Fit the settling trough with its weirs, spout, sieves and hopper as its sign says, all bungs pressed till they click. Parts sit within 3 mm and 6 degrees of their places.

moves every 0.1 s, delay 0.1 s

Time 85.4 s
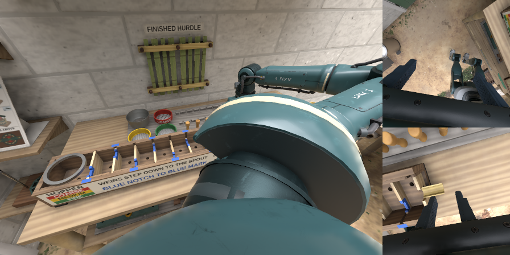C542 R554600373500600500596500529036e595530313 L391523201500600500550500587110e415502139 E441542

R540500550e489507524
R540501550500499499500e486509527
R540502550e482511531
R538507547
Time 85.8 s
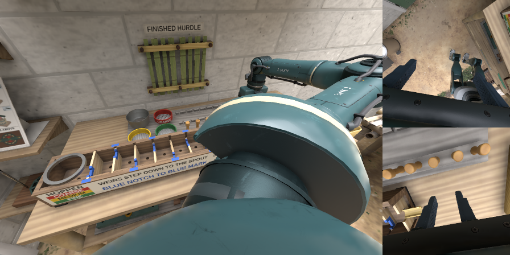C542 R569600392500600499596501529036e591533321 L391523201500600500550500587110e415502139 E441542

R534511543
R526515532
R515517519
R507513509
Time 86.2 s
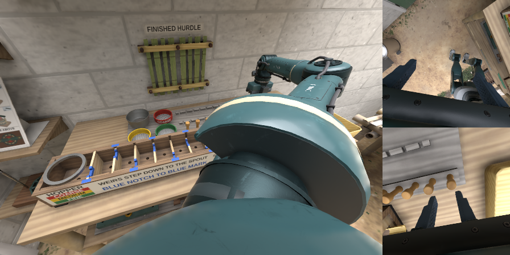C542 R584605410500600499595500530036e579538337 L391523201500600500550500587110e415502139 E441542

hold
hold
hold
R500502500
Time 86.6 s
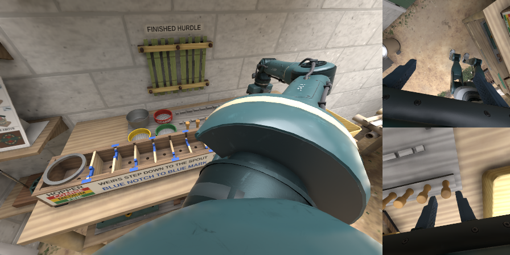C542 R585608411500600500595500530036e578539338 L391523201500600500550500587110e415502139 E441542

R501510500
R501519499
R501523499
R501521500500501500464
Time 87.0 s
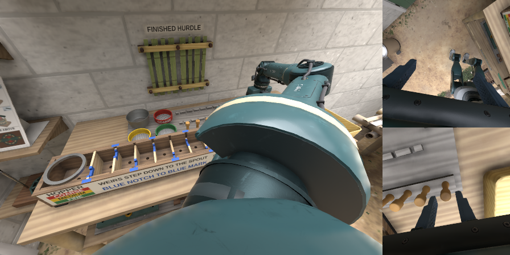C542 R585612411500600500595500530036e577540339 L391523201500600500550500587110e415502139 E441542

R500512500
hold
hold
R501500500
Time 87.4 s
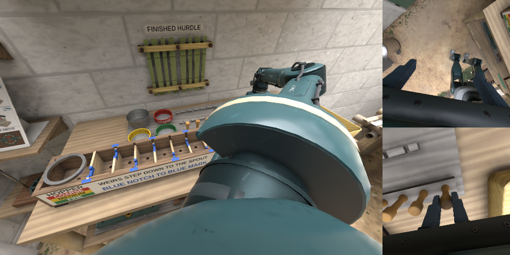C542 R585618411500600500596500529020e576541340 L391523201500600500550500587110e415502139 E441542

hold
hold
R500490500
R500478500
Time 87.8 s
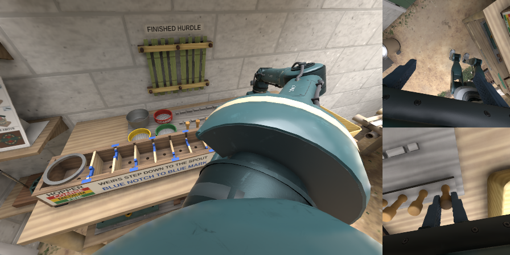C542 R585617411500600500596500529020e576540340 L391523201500600500550500587110e415502139 E441542

R499460500e509494491
R497446498
R487441490500500501500
R475446480
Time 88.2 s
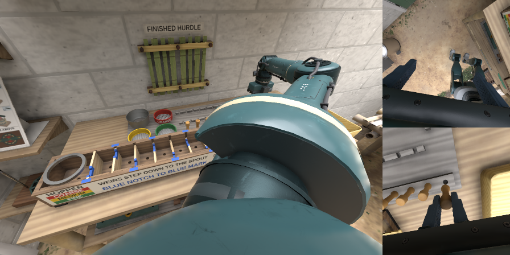C542 R585602411500600500596500529020e579537337 L391523201500600500550500587110e415501139 E441542

R462462470e520488475
R452478463499500499500e518492475
R446491460e514495479
R445498458499500500500e510498485
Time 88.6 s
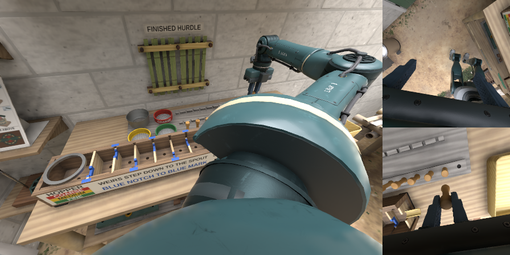C542 R570584399501600501596499529020e587532326 L391523201500600500550500587110e415501140 E441542

R445501457
R445501457
R444502457499500500500e499499501
R444504457e496502507
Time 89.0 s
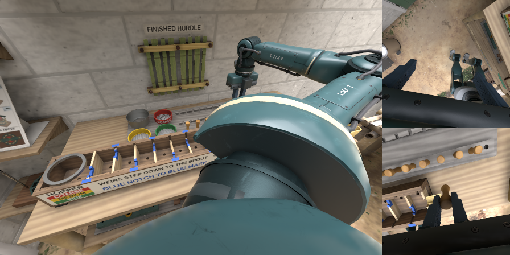C542 R544584379502600501596498529020e590531322 L391523201500600500550501587110e415502139 E441542

R448511460e493504512
R455518465
R471530477
R487539489
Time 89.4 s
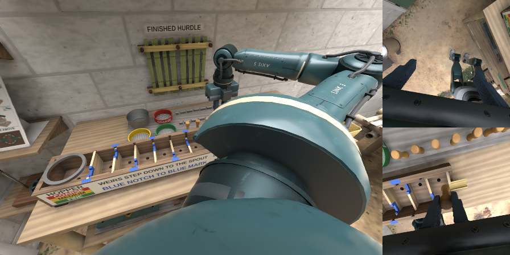C542 R526587365503600500596497529020e588531326 L391523201500600500550500587110e415502140 E441542

R497537496
R500527499500500500500
R500514500
hold
